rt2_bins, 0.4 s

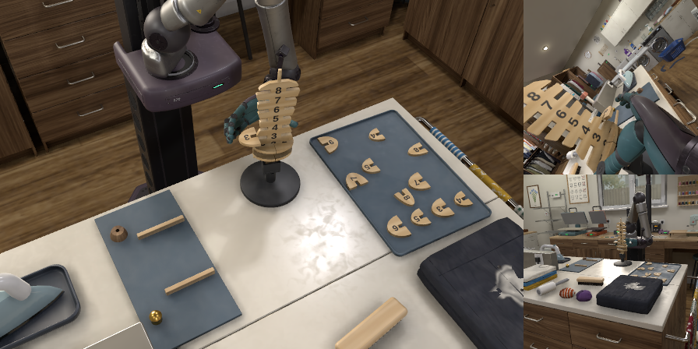R 420 75 1048, 96 -26 -3, -26 -96 5, 96, tips 15 -29 113, 21 122 114, 4 122 115, -13 123 112, -29 118 91. Base. Camera 1211 -395 1950, -57 33 -75, 49 87 1

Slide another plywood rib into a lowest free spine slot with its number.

0 145 124 127 128 128 128 0 128 133 131 128 122 131 128 126 129 128 124 131 128 126 130 128 128 128
